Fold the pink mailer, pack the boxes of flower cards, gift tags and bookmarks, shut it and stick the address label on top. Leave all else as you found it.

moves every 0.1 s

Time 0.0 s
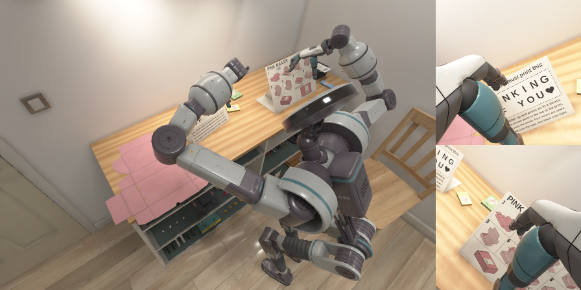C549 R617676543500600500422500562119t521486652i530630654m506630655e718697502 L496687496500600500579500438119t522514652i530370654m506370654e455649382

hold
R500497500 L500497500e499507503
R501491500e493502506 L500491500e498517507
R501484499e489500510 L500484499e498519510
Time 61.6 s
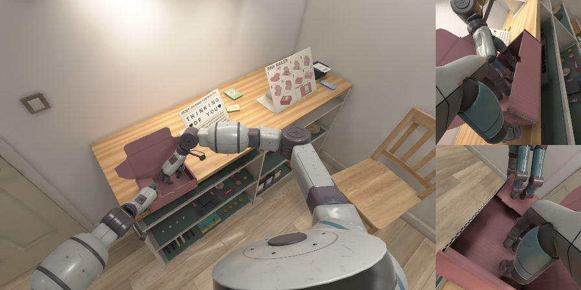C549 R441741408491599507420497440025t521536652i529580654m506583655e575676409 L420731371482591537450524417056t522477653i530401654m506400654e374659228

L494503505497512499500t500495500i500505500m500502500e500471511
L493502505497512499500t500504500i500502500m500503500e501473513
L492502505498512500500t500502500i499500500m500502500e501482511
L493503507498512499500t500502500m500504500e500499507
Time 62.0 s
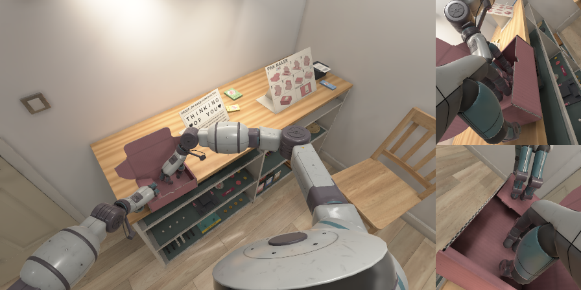C549 R441741408491599507420497440025t521536652i529580654m506583655e575676409 L419731373488592538436522426056t521478653i530401654m506402654e374649232

L494502508498512498500t500498500i500503500m500501500e500517506
L495502508498512498500t500495500i500505500
L495503508497513498500t500495500
L495503511495514498500t500496500i500504500m500501500
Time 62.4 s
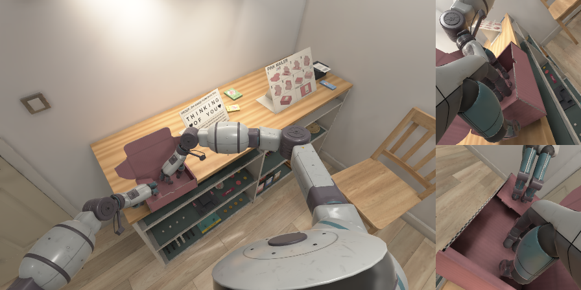C549 R441741408491599507420497440025t521536652i529580654m506583655e575676409 L417731375497593537424522438049t522473653i530404654m506404654e374657235

L496505512494513500500t500497500i500504500m500502500
L497509513492508505500t500497500i500504500
L498513511491503509500i500504500m500502500
L501514508491500511500t500497500i500504500m500502500e503478526
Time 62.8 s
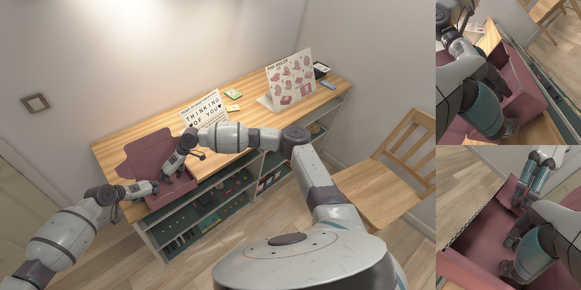C549 R441741408491599507420497440025t521536652i529580654m506583655e575676409 L416734379493596527417510445044t522470653i530407654m506406654e375658245

L502514505493499509500i500504500m500502500e503480520
L500512503t500497500i500504500m500502500
L498510501t500496500m500503500
L498510500500500499500t500494499i500503500
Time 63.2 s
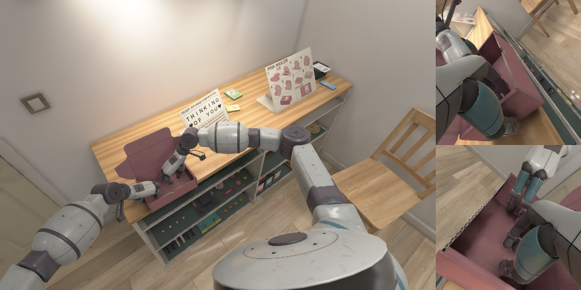C549 R441741408491599507420497440025t521536652i529580654m506583655e575676409 L416738379487597523417502444038t522468653i530410654m506409654e376654250

L499507501501500498500t500494499i500504500m500503500
L499506502502500497500t501493498i500505499m500503499
L499505502503500496500t501492499i500506499m500503500
L497505501503500495500t501491498m500503500
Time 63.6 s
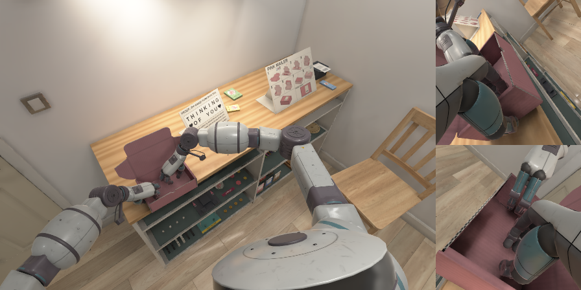C549 R441741408491599507420497440025t521536652i529580654m506583655e575676409 L416739379491596526418508444033t521466652i530413654m506413654e375657248

L496505499504500494500t501490498i500505499
L495505499505500493500t502490498i500506499m500503500
L495504499505500492500t502490498i500507498m500503499
L495503499505501492500t502491498i500508498m500503499
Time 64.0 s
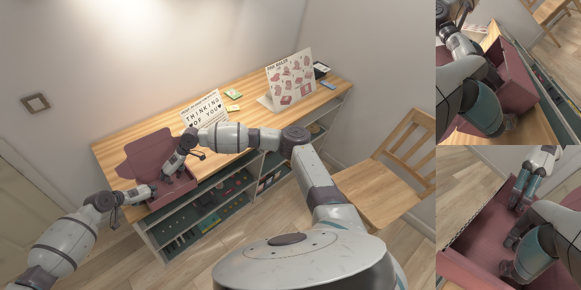C549 R441741408491599507420497440025t521536652i529580654m506583655e575676409 L415739378500595532419519445024t521460651i530416653m506416653e375664243

L496502499505500493500t502491498i500508498m500503499e500515487
L497502499505500493500t502491498e500512487
L497501500504500494500t502491498i499509498m500503499
Lt503490497i499510498m500504499
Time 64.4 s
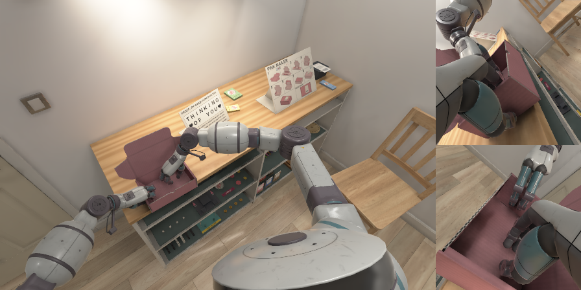C549 R441741408491599507420497440025t521536652i529580654m506583655e575676409 L414739377508592537421529446021t521458651i530417654m506416653e375669238

L499501501501500499500t503489497m500505499
L499502502i500511498
Lt503488497
Lt503487496i500512497m500505498
hold
Lt503488497i499511497
hold
Lt503487496
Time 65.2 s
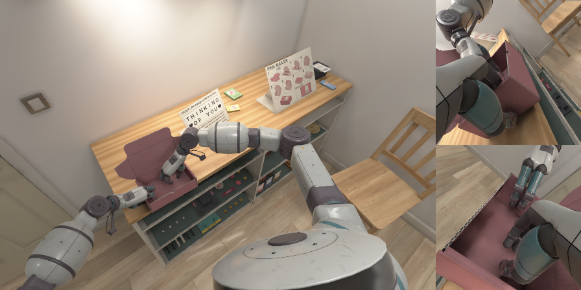C549 R441741408491599507420497440025t521536652i529580654m506583655e575676409 L414739377508592538421529447020t521458651i529418654m506417654e375670238

Lt504484495i500513496m500506498
L498502501501500499500t504481493i500516495m500507497
L498501501503500496500
L497500501505499493500t504480493i499517495m500509497
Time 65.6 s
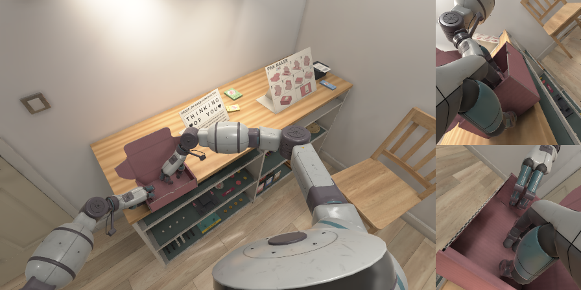C549 R441741408491599507420497440025t521536652i529580654m506583655e575676409 L414739377511591540422533447019t521457651i530418654m506418653e375672237

L497499500506499492500
L498499501506500493500
L499498502504500496500t505480494m501508498
L501499502500500500500
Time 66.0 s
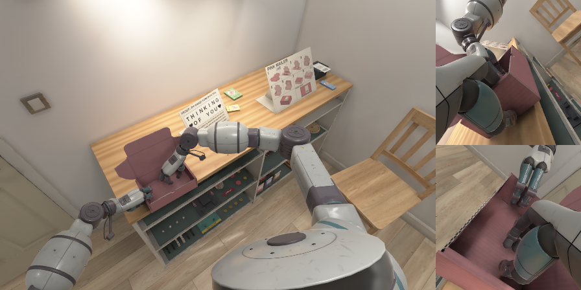C549 R441741408491599507420497440025t521536652i529580654m506583655e575676409 L413739377517587546424541449011t522455651i529425653m506422653e376678233

L502500503495500506500t504479493i500511496m500506498
L503501504493500508500i500512496m500507497
L502502504495500506500
L501502503
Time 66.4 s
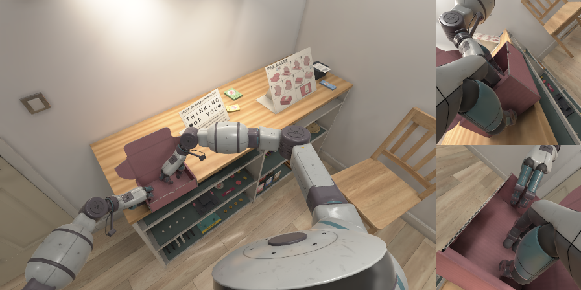C549 R441741408491599507420497440025t521536652i529580654m506583655e575676409 L414739377509591540421531447010t522455652i529426653m506424652e375672236

Lt503478492i500511497
hold
L501502502500500499500
L500502502502500497500
L500501502504500494500
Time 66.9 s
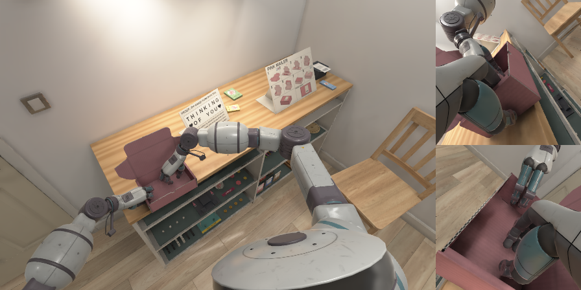C549 R441741408491599507420497440025t521536652i529580654m506583655e575676409 L414739377510591541422533447010t522456652i530426653m506424652e375673236

L499500501505500493500e502514492
L499500501505500494500
L501499502503500496500t503477492i500511496m500507498
L502499503500500500500
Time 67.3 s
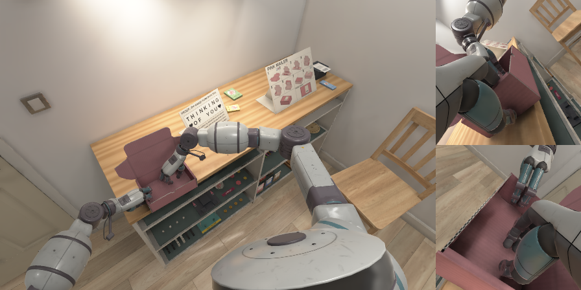C549 R441741408491599507420497440025t521536652i529580654m506583655e575676409 L413739377517587546425541449007t522454652i530428653m506425652e376678233

L504501504495501506500m500507498
L504502505493501509500
L503502505495500506500
hold
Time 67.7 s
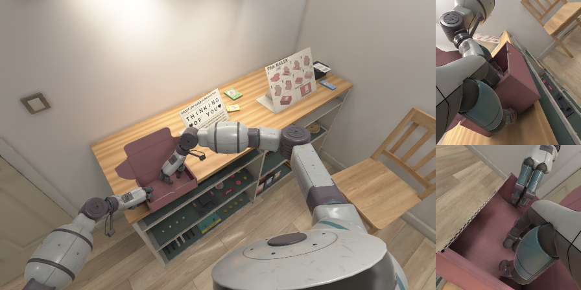C549 R441741408491599508420497440025t521536652i529580654m506583655e575676409 L413739377509591540421531447006t522454652i530429652m506426652e375672236

hold
L504504504493501508500e499477518
L506505506486501516500e499456531
L506505507485500519500e501452536
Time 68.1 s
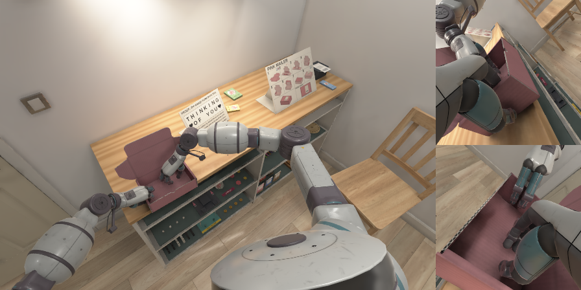C549 R441741407491599508420498440026t521535652i529579654m506583655e575676409 L414739377499595532418518445005t522453652i530429652m506427652e375663242

L506507506487500517500t502478491e504459535
L504508505488500516500m500503499
L504508504489500515500t502477491
L504509504491500512500
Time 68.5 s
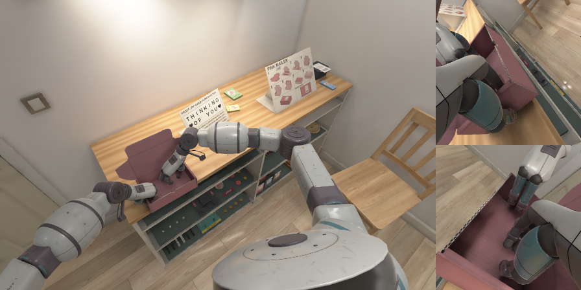C549 R441741407491599508420498440025t521535652i529580654m506583655e575676409 L414739377477596517418490444004t522454652i530430652m506429651e377648254

L503508504494500509500t501482493i500506498m500501499
L500506502499500501500t500493498i500502500m501500500
L497503500503500493500t500499500i500499500m500499500
L496501499506500488500t500499499
